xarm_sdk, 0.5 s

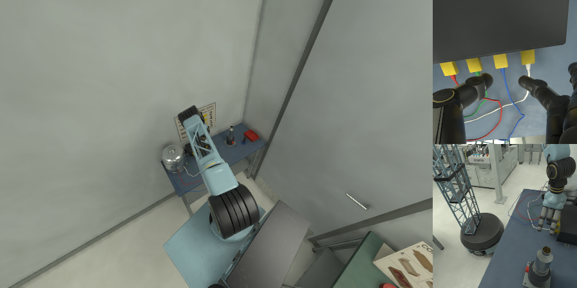R 718 -445 88, 7 -2 -100, -41 -91 0, 41, tips 0 -32 175, 30 105 171, 0 33 178, -30 108 169. Camera -5 146 1222, 45 -48 -75, -72 -69 0
arm.set_servo_cartesian([717.6, -444.9, 87.8, -179.7, -4.0, -24.0])
arm.set_gripper_position(230)
arm.move_thumb(0.0, -31.6, 175.4)
arm.move_index(30.3, 105.3, 170.9)
arm.move_middle(0.0, 32.9, 178.1)
arm.move_ring(-30.3, 108.3, 169.3)

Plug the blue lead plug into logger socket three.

arm.set_servo_cartesian([667.3, -432.5, 140.7, -179.6, -3.7, -24.0])
arm.set_gripper_position(391)
arm.move_thumb(0.0, -48.0, 175.6)
arm.move_index(30.3, 124.2, 157.1)
arm.move_middle(0.0, 45.5, 177.9)
arm.move_ring(-30.3, 124.6, 157.1)
